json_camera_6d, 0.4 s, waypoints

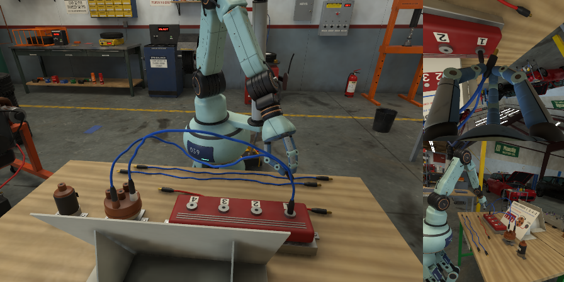R 220 76 700, 29 94 -16, 86 -33 -39, 6, tips 0 -23 146, 6 2 147, -4 2 147. Base. Camera 555, -1 -90 -44
{"arm": {"position": [0.220, 0.076, 0.700], "rotation": [0.424, 0.026, 0.905, 0.859, -0.328, -0.393], "gripper": 0.006, "thumb": [0.000, -0.023, 0.146], "index": [0.006, 0.002, 0.147], "middle": [-0.004, 0.002, 0.147]}, "base": [0.000, 0.000, 0.000]}

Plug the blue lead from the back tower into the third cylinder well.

{"arm": {"position": [0.140, 0.071, 0.682], "rotation": [0.224, 0.307, 0.925, 0.969, -0.170, -0.179], "gripper": 0.021, "thumb": [0.000, -0.004, 0.137], "index": [-0.022, -0.013, 0.125], "middle": [0.023, -0.013, 0.124]}, "base": [0.000, 0.000, 0.000]}
